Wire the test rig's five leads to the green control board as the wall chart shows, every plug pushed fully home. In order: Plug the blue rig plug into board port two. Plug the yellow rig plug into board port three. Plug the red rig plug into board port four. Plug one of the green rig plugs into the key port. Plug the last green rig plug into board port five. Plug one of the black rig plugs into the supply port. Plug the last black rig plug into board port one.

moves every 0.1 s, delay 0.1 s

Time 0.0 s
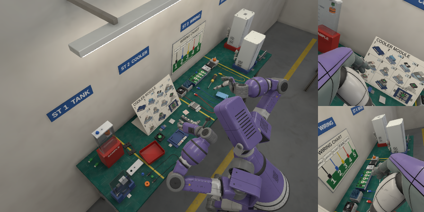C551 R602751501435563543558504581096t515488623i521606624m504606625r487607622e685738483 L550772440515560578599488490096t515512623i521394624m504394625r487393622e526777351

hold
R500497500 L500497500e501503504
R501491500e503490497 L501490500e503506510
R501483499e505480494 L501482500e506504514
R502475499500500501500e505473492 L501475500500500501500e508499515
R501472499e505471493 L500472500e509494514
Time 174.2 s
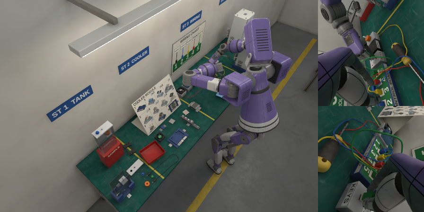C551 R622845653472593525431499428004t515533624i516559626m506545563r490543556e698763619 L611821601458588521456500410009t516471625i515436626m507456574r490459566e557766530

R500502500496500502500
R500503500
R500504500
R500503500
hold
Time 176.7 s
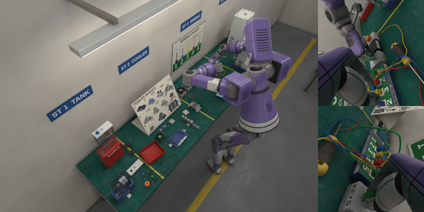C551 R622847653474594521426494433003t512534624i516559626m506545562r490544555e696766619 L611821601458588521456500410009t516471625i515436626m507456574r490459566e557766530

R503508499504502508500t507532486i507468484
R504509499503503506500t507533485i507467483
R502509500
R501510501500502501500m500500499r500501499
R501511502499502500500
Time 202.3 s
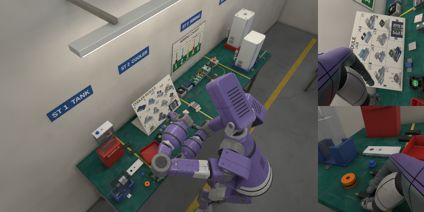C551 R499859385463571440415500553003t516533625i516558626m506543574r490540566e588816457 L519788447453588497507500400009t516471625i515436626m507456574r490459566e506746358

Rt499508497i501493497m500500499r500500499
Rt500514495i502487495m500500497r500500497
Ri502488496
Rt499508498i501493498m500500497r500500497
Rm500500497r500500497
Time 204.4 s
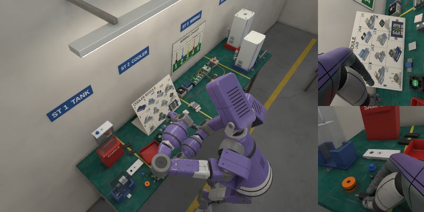C551 R500854386463571440415500553002t515534624i516557626m506545564r490542557e587815460 L519788447453588497507500400009t516471625i515436626m507456574r490459566e506746358

R502483504t502508498
R502490502
hold
hold
R500500500
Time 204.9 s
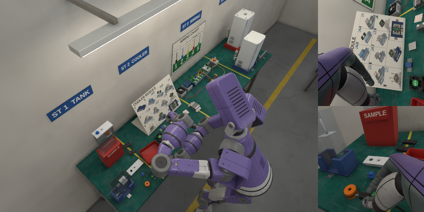C551 R501848388463571440415500553002t516534625i516557626m506545564r490542557e587814462 L519788447453588497507500400009t516471625i515436626m507456574r490459566e506746358

L499499498500501500500t500501500i500498500
L495493489501506501500t500505500i500494500
L491486476502513502500
L486480463503520503500
L482478454503525504500
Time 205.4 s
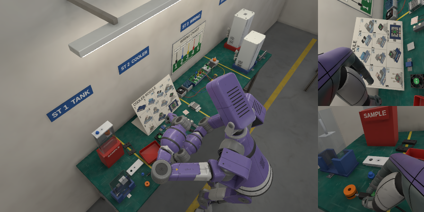C551 R501848388463571440415500553002t516534625i516557626m506545564r490542557e587814462 L515784439451587507490502401017t515475625i515431626m507456574r490459566e508745342

L481478450503527505500
L480479449503528505500
L480481451504527504500
R500499500 L479483453504526504500
R499488500500498503500 L478486452504527504500
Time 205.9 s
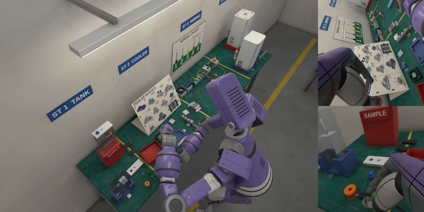C551 R501848388463571440415500553002t516534625i516557626m506545564r490542557e587814462 L507774417453582533449505414017t515475625i515431626m507456574r490459566e520746312

R497474500500496508500e497495510 L477487449503528504500
R496459499500494513500e495492515 L477490448503529504500
R495449499499492516500e494490517 L477491447504530505500
R494443498499491517500i501492497e494489516 L477494448504530505500
R494443499500492517500t502510497i502490496m500500499r500501499e493488514 L478497449504529505500
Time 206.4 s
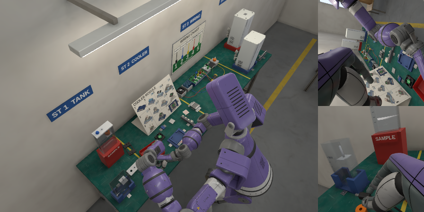C551 R498826387455561435412481543002t516534625i516557626m506545564r490542557e585810469 L495767389471574561411503455017t515475625i515431626m507456574r490459566e531749298

R494443498500492518500t501507498i501493498e492487512 L481500458503525503500
R494443498500493518500t501508498i501493498e491487511 L486501468502519502500
R495442498501493518500t501509497i501491497e490487509 L492501483500511501500
R495442498501494519500t500507498i501492497e489486508 L497501493499505501500
R495443498501494519500e488485507
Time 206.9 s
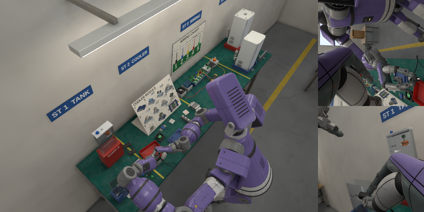C551 R495796386446546430418452531002t517534624i516557625m506545563r490543556e580803475 L489767375487570570402500482017t515475625i515431626m507456574r490459566e528749301

R495444498501494519500t501508498e488485505
R494444498502495518500i501493498e487485503
R494442498502496519500r500500501e486484501
R494444498502496519500e486485499
R494444498502497519500e486484498
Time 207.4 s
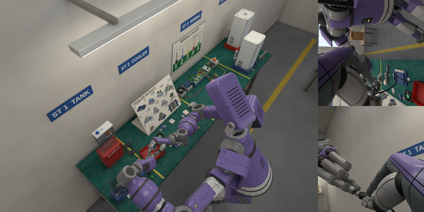C551 R492765385440530426436426522002t517534625i516557626m506545563r490543557e572794476 L489767375487571570402500482017t515475625i515431626m507456574r490459566e528749301

R494443498502497519500e485484496
R495441498502498519500e485483494
R494444498502498519500i501491497e485484491
R494442498502499520500t500507498i501492497e485483489
R494444498503500519500t500508498i501491497e485485486
